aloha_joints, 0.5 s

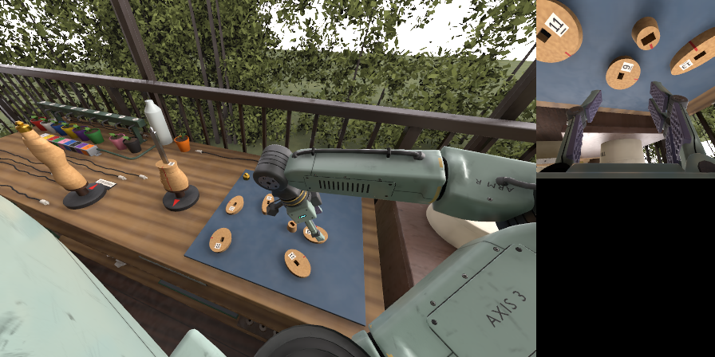R joints 38 116 -80 138 98 -103 156, 561 94 72, 34 -37 -86, 83 55 9, 69. Torso joints 568. Base. Camera 228 44 506, 64 40 -66, 53 -85 0
[0.663, 2.024, -1.404, 2.400, 1.708, -1.790, 2.731, 0.57, 0.568, 0.000, 0.000, 0.000]

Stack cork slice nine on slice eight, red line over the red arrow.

[0.630, 1.995, -1.518, 2.431, 1.621, -1.742, 2.782, 0.57, 0.568, 0.000, 0.000, 0.000]
